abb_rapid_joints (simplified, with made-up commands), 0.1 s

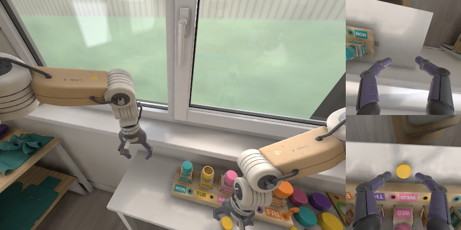R joints 90 19 -127 116 -56 -17 104, 281 -190 38, 0 0 -100, 20 98 0, 54, tips 0 -36 146, 0 35 147. L joints 105 12 -113 83 -71 16 71, 436 157 183, 0 0 -100, 0 100 0, 54, tips 0 35 146, 0 -35 147. Torso joints 526. Base. Camera 107 4 648, 79 4 -61, 5 -100 0
T_ROB_R: MoveAbsJ [89.7,18.8,-126.9,115.8,-56.0,-16.7,104.0], v10, fine, tool0;
T_ROB_R: g_MoveTo 54.4;
T_ROB_R: Set_thumb [0.0,-35.7,145.7];
T_ROB_R: Set_index [0.0,35.3,146.6];
T_ROB_L: MoveAbsJ [105.1,11.6,-113.3,82.6,-71.4,16.2,70.9], v10, fine, tool0;
T_ROB_L: g_MoveTo 53.5;
T_ROB_L: Set_thumb [0.0,35.4,146.1];
T_ROB_L: Set_index [0.0,-34.7,146.8];
Set_torso [525.9];
Set_base [0.0,0.0,0.0];

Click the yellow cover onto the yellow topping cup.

T_ROB_R: MoveAbsJ [89.7,18.8,-126.9,115.8,-56.0,-16.8,104.0], v10, fine, tool0;
T_ROB_R: g_MoveTo 47.8;
T_ROB_R: Set_thumb [0.0,-30.7,145.8];
T_ROB_R: Set_index [0.0,30.3,146.6];
T_ROB_L: g_MoveTo 53.4;
T_ROB_L: Set_thumb [0.0,35.1,146.2];
T_ROB_L: Set_index [0.0,-35.2,146.4];
Set_base [0.0,0.3,0.0];
